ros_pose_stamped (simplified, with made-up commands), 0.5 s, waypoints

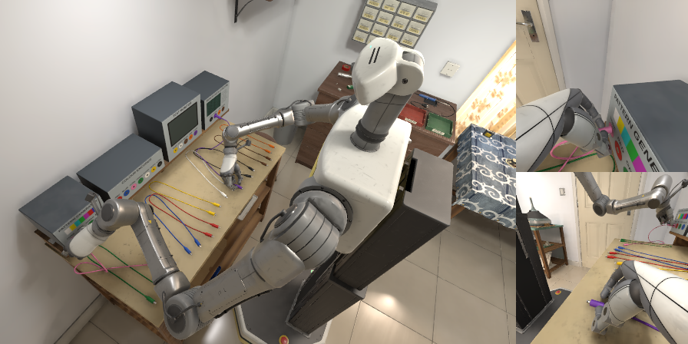R 424 -136 761, -54 7 -84, -2 100 9, 6, tips 17 35 122, 18 68 124, 7 46 80, -11 43 71. L 694 424 877, 60 -5 -80, 3 -100 9, 0, tips 18 -41 122, 19 -61 123, 7 -49 68, -11 -47 61. Base. Camera 97 532 1744, 22 -61 -76, -87 -48 13
right_pose: {position: {x: 0.4243, y: -0.1359, z: 0.7610}, orientation: {x: 0.021, y: -0.958, z: -0.040, w: 0.282}}
right_gripper: {position: 0.0061}
right_thumb: {thumb_x: 0.0170, thumb_y: 0.0347, thumb_z: 0.1224}
right_index: {index_x: 0.0181, index_y: 0.0676, index_z: 0.1238}
right_middle: {middle_x: 0.0071, middle_y: 0.0465, middle_z: 0.0801}
right_ring: {ring_x: -0.0107, ring_y: 0.0433, ring_z: 0.0711}
left_pose: {position: {x: 0.6938, y: 0.4243, z: 0.8774}, orientation: {x: 0.948, y: 0.030, z: 0.315, w: 0.037}}
left_gripper: {position: 0.0000}
left_thumb: {thumb_x: 0.0180, thumb_y: -0.0405, thumb_z: 0.1219}
left_index: {index_x: 0.0189, index_y: -0.0613, index_z: 0.1234}
left_middle: {middle_x: 0.0071, middle_y: -0.0489, middle_z: 0.0679}
left_ring: {ring_x: -0.0111, ring_y: -0.0466, ring_z: 0.0606}
base: {forward: 0.0000, left: 0.0000, turn_left: 0.000}

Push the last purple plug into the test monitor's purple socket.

right_pose: {position: {x: 0.4252, y: -0.1368, z: 0.7572}, orientation: {x: 0.019, y: -0.958, z: -0.041, w: 0.284}}
right_gripper: {position: 0.0057}
right_thumb: {thumb_x: 0.0168, thumb_y: 0.0350, thumb_z: 0.1224}
right_index: {index_x: 0.0181, index_y: 0.0664, index_z: 0.1238}
right_middle: {middle_x: 0.0071, middle_y: 0.0468, middle_z: 0.0797}
right_ring: {ring_x: -0.0107, ring_y: 0.0436, ring_z: 0.0707}
left_pose: {position: {x: 0.6963, y: 0.4249, z: 0.8782}, orientation: {x: 0.947, y: 0.030, z: 0.317, w: 0.037}}
left_thumb: {thumb_x: 0.0226, thumb_y: -0.0736, thumb_z: 0.1027}
left_index: {index_x: 0.0269, index_y: -0.0297, index_z: 0.0989}
left_middle: {middle_x: 0.0071, middle_y: -0.0483, middle_z: 0.0682}
base: {forward: 0.0003, left: 0.0000, turn_left: 0.000}
